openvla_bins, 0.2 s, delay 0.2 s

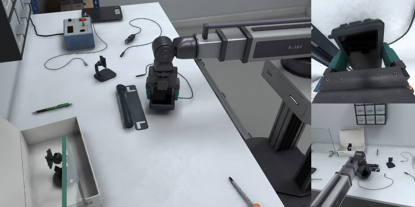R 25 -34 1046, 0 75 67, 100 4 -5, 86. Camera 709, 0 -75 -66

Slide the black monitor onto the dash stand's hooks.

122 116 141 128 105 136 206
